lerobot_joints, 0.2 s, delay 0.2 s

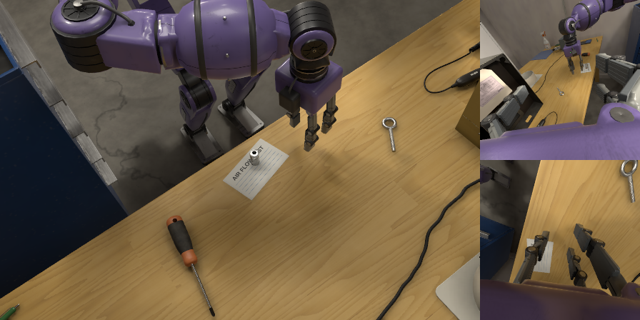R joints 115 59 -76 92 -89 86 -43, 643 -90 76, -1 0 -100, 98 21 -1, 46. L joints 36 51 40 119 111 -76 140, 536 254 284, 48 -85 -20, -88 -47 -11, 128. Torso joints 298. Camera 1051 -440 841, -47 22 -85, 57 82 -10
{"right_j1.pos": 114.7, "right_j2.pos": 59.0, "right_j3.pos": -76.2, "right_j4.pos": 92.3, "right_j5.pos": -88.8, "right_j6.pos": 86.1, "right_j7.pos": -43.0, "right_grip.pos": 36, "left_j1.pos": 36.4, "left_j2.pos": 50.9, "left_j3.pos": 40.0, "left_j4.pos": 118.6, "left_j5.pos": 110.7, "left_j6.pos": -75.5, "left_j7.pos": 140.2, "left_grip.pos": 100, "t1.pos": 298.0}

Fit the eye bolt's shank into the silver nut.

{"right_j1.pos": 117.1, "right_j2.pos": 47.4, "right_j3.pos": -76.3, "right_j4.pos": 81.8, "right_j5.pos": -90.1, "right_j6.pos": 87.0, "right_j7.pos": -58.3, "right_grip.pos": 36, "left_j1.pos": 36.4, "left_j2.pos": 50.8, "left_j3.pos": 40.0, "left_j4.pos": 118.6, "left_j5.pos": 110.8, "left_j6.pos": -75.6, "left_j7.pos": 140.1, "left_grip.pos": 100, "t1.pos": 298.2}
